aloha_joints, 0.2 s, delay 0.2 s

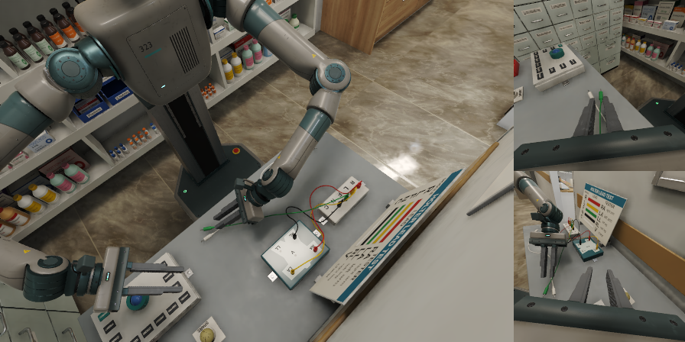R joints 45 83 -57 112 -62 34 -47, 584 -367 199, 51 65 -56, 79 -61 1, 33. L joints 69 12 -98 87 -63 42 -65, 473 -196 47, -36 -71 -61, -89 45 0, 19. Torso joints 733. Base. Camera 840 -233 874, -44 26 -86, 66 74 -11
[1.209, 0.218, -1.710, 1.520, -1.097, 0.739, -1.131, 0.15, 0.791, 1.442, -0.994, 1.947, -1.085, 0.588, -0.814, 0.26, 0.733, 0.000, 0.000, 0.000]

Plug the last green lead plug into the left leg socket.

[1.155, 0.125, -1.710, 1.423, -1.093, 0.787, -1.216, 0.15, 0.791, 1.442, -0.994, 1.949, -1.086, 0.586, -0.814, 0.26, 0.733, 0.000, 0.000, 0.000]
